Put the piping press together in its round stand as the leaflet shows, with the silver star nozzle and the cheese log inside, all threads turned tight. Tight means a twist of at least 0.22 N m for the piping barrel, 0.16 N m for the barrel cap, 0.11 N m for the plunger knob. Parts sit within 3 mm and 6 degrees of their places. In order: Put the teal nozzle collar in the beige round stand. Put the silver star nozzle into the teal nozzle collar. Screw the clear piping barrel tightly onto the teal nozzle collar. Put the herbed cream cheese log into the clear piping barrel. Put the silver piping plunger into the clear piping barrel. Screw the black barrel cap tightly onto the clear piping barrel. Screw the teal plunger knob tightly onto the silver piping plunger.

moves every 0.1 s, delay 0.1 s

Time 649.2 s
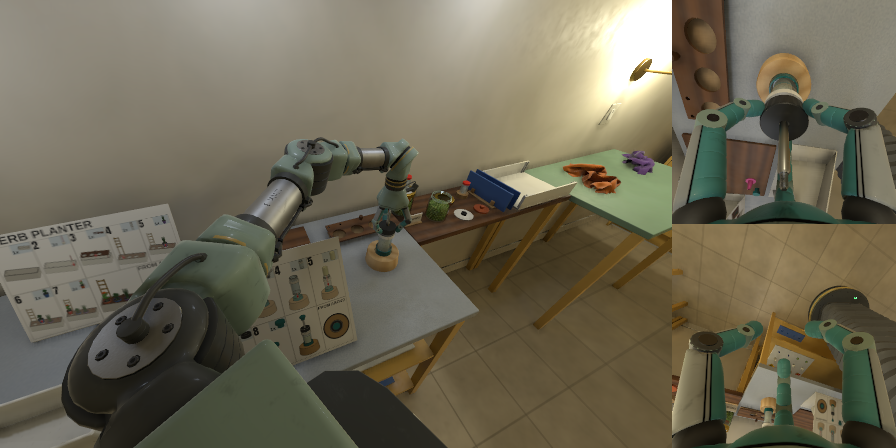C540 R652594257500600500404500472055t500464647i531518647m469518647e585510256 L542627395500600500588500453051t500533646i527482646m468484646e483555356 E544540

Lt500504500i503498500m497498500
L499498497
Lt500503500i503499500
Lt500503500i503499500m500499500
Lt500502501i503500501
Lt500502501m500499501
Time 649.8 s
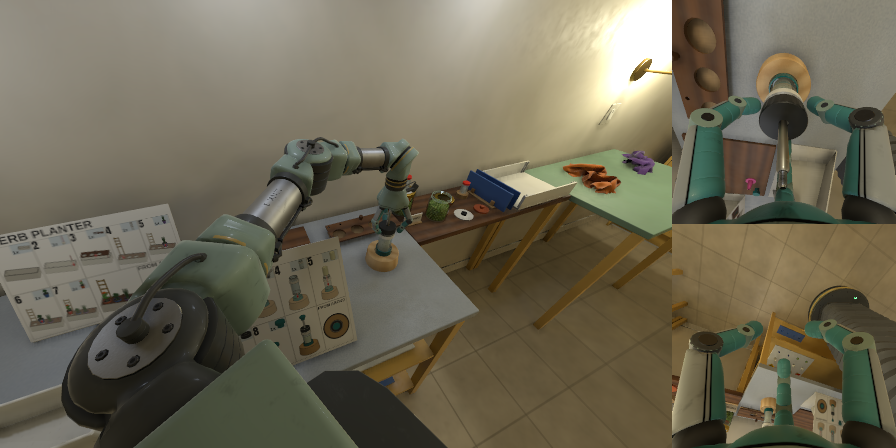C540 R652594257500600500404500472055t500464647i531518647m469518647e585510256 L542627395500600500588500453062t500539646i533480646m465481646e483555356 E544540

Li502500501
Li501500500
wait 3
Le510496498
Le512490497
Le514484496
Le516480496
Le517478495
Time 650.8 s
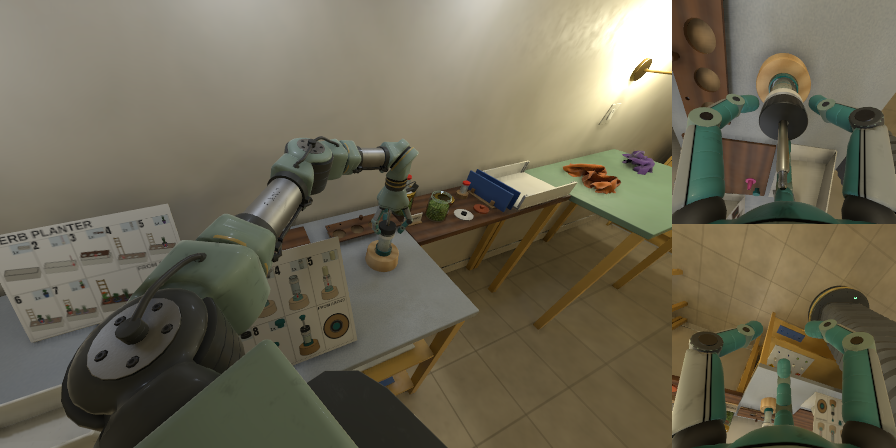C540 R652594257500600500404500472055t500464647i531518647m469518647e585510255 L542628395500600499588500453064t500540647i535480647m465480647e484554355 E544540

Le516484495
Le517487495
Le516488494
Le517488493
Le518491494
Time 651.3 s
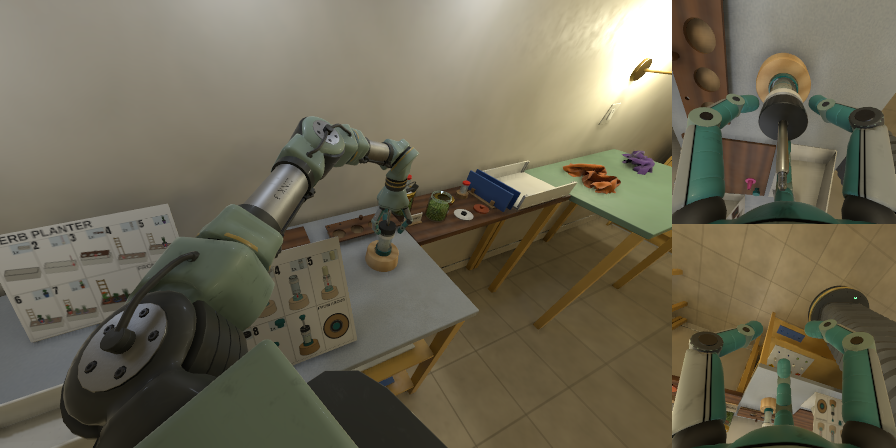C540 R652594257500600500404500472055t500464647i531518647m469518647e585510256 L542627395500600500588500453064t500540647i535480647m465480647e488544354 E544540

hold
hold
hold
hold
L499497498
L499486498
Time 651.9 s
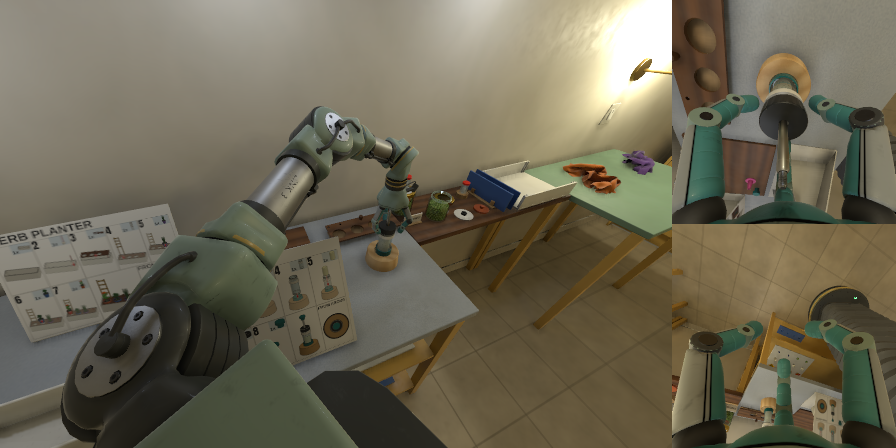C540 R652594257500600500404500472055t500464647i531518647m469518647e585510256 L542627395500600500588500453064t500540647i535480647m465480647e491541352 E544540

L499471497e497493500
L497451497500499500500e489487501
L492437497500496500500t500496500i496502500m504502500e482484502
L479437496500490500500t500495500i496503500m505502500e469483504
L465448494500484500500t500495500i496503500m505502500e457487506
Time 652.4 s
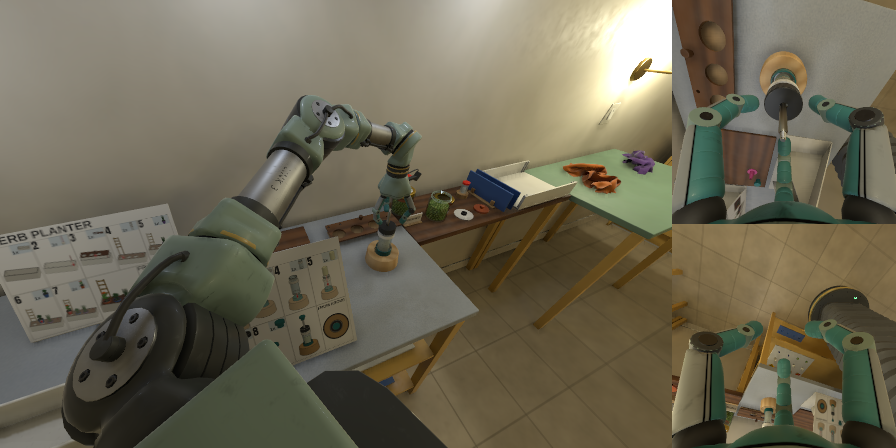C540 R652594257500600500404500472055t500464647i531518647m469518647e585510255 L541614395500600500589499454063t500540647i534480647m465481647e486535352 E544540

L447473491500475501500t500495500i496503500m505503500e442494507
L434496489499469501500t500495500i496502500m504502500e432503506
L425514486499464501500t500494499i492504498m508505498e424515504
L422520484499463500500t500498500i498501500m502501500
L422523481500462500500i499500500
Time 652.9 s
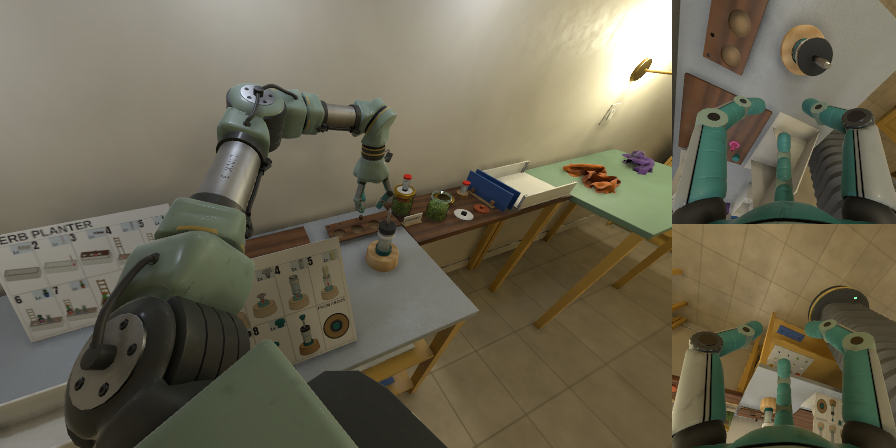C540 R652594257500600500404500472055t500464647i531518647m469518647e585510256 L520604392500600500599500488047t500531647i528484646m473484647e460533355 E544540

L423522479500462500500
L424523477500461501500e426530482
L424523476500461501500
L425523474499461501500
L425523473499461500500
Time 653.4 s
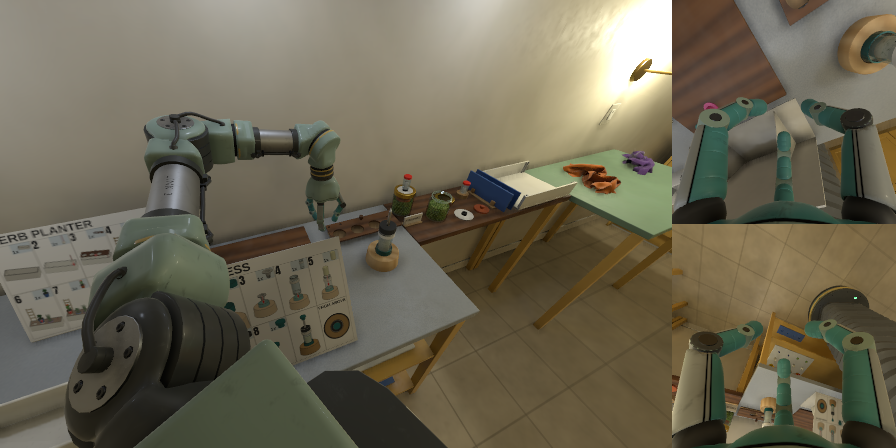C540 R652594257500600500404500472055t500464647i531518647m469518647e586511255 L487614384500600500590500543045t500531647i526485646m474485647e426544349 E544540

L426523471500462500500
L426524470500462500500
L428525468500462501500
L429527467499462501500e452536446
L430528465499463501500e457535442
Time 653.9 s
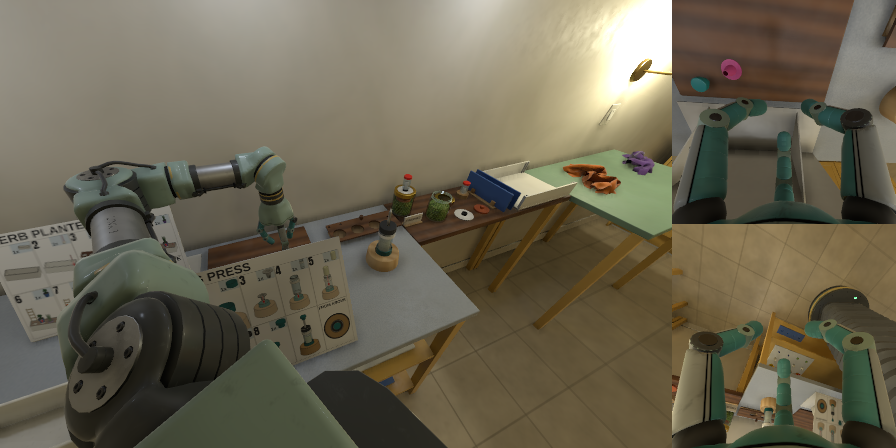C540 R652594257500600500404500472055t500464647i531518647m469518647e586511255 L456625373501600500553499585045t500531647i526484646m474485647e398560331 E544540

L431531464500463500500e462534438
L434533464500465501500e468532437
L438536465500466501500e474529438
L448537469500472501500e484526450
L460538475500478500500e490523460
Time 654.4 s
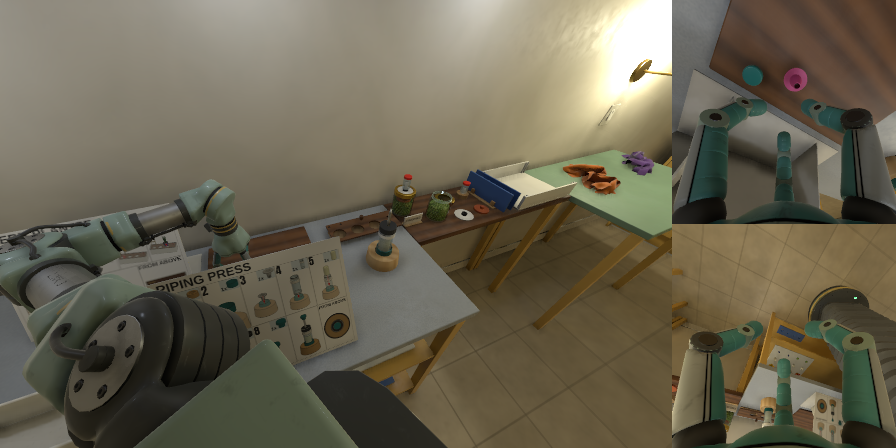C540 R653594257500600500404500472055t500464647i531518647m469518647e586511256 L427639360501600500502500600045t500531647i526484646m474485647e382575305 E544540

L476533484500487500500e497519477
L488527491500493500500e501515490
L496516497
hold
L500501499
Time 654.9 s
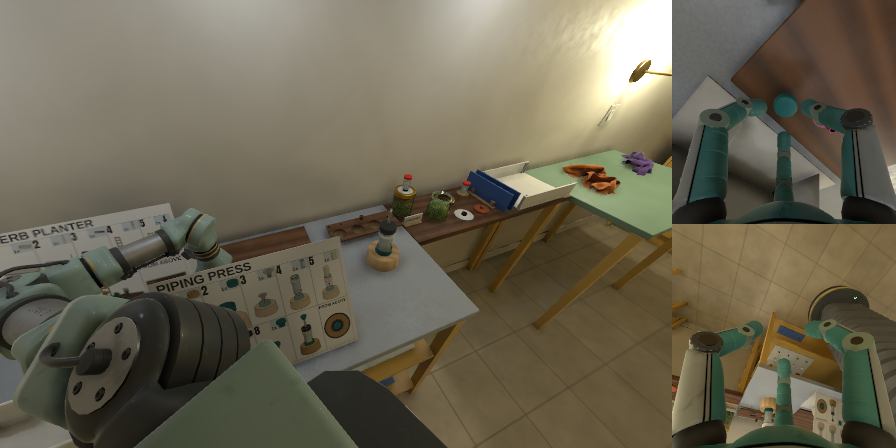C540 R653594257500600500404500472055t500464647i531518647m469518647e587511256 L416652353501600500482500598045t500531647i526484646m474485647e380582294 E544540

hold
L500499498
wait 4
L501498499
hold
L501499499
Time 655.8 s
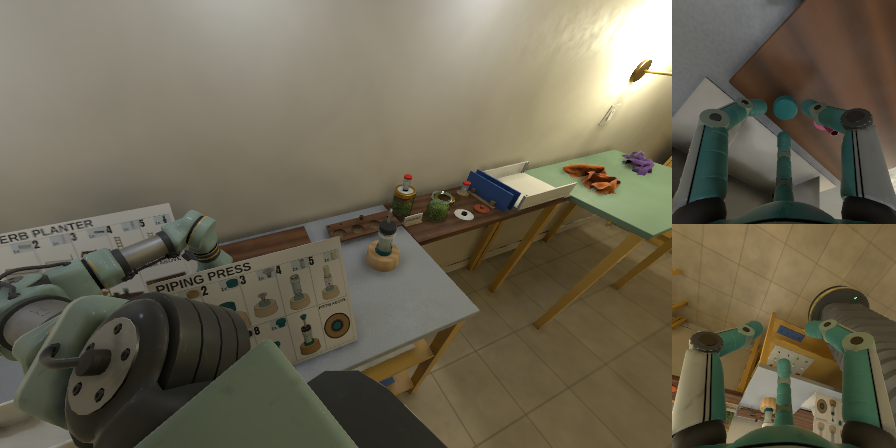C540 R653594257500600500404500472055t500464647i531518647m469518647e586511256 L416653353501600500482500598045t500531647i526484646m474485647e380582294 E544540

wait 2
L500498499
hold
Le500494505
Le498485507
Le497476511
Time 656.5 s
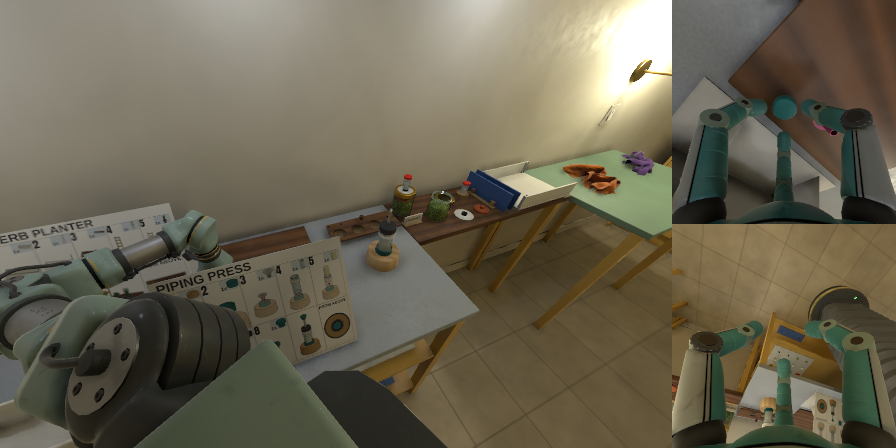C540 R653594257500600500404500472055t500464647i531518647m469518647e586511256 L416653353501600500482500598045t500531647i526484646m474485647e380582294 E544540

Le498472514
Le498469514
L500498499e500469516
Le501469516
Le503471517
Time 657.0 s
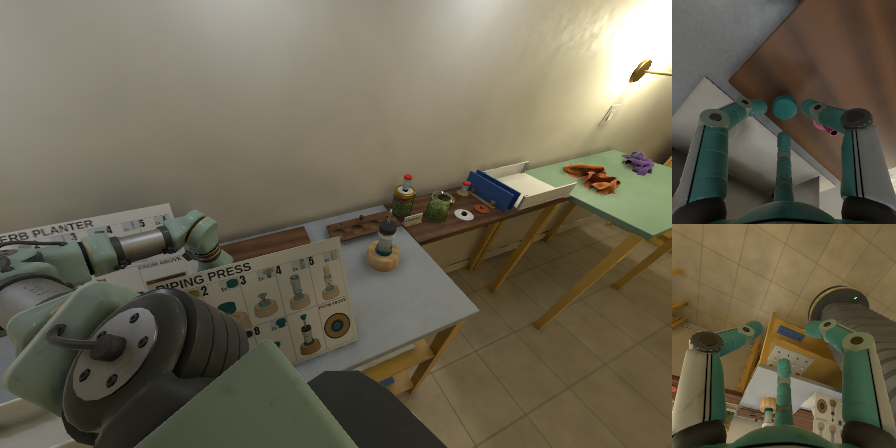C540 R653594257500600500404500472055t500464647i531518647m469518647e586511256 L416653354500600500482500598045t500531647i526484646m474485647e379571298 E544540

Le504471517
Le504474515
hold
hold
hold
